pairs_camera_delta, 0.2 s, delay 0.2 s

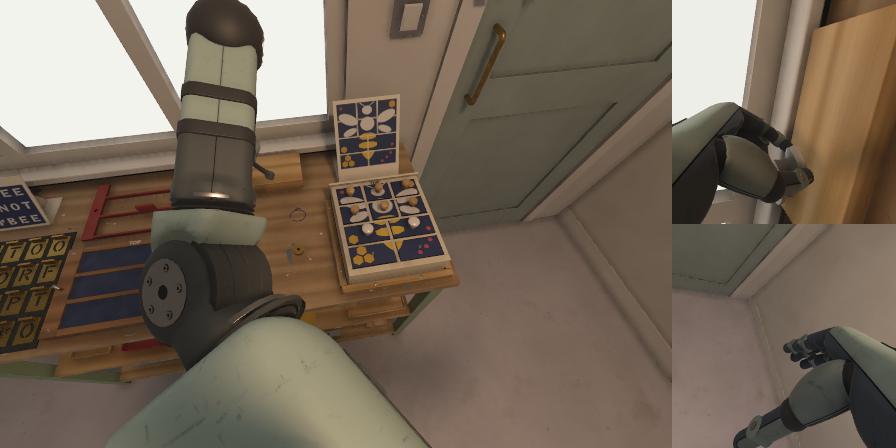R 519 246 265, 0 52 85, 73 -58 36, 81, tips 13 -10 103, 18 89 104, 3 90 105, -11 90 102. L -252 -168 826, -36 43 83, -18 84 -51, 13, tips 14 -22 104, 12 -57 105, 5 -37 53, -9 -36 47. Base. Head 47 58. Camera 714, 0 -52 -85

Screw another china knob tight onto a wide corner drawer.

R: position x=+0 y=-1 z=+0 | L: position x=+33 y=+37 z=-21 rotation rx=-3.9 ry=+20.3 rz=-16.3 grip=-13 thumb thumb_x=+0 thumb_y=-15 thumb_z=-4 index index_x=+2 index_y=+14 index_z=-4 middle middle_x=+0 middle_y=+0 middle_z=+0 ring ring_x=+0 ring_y=+0 ring_z=+0 | base forward=+0 left=+0 turn_left=+0.0 | head pan=-0.1 tilt=+0.0
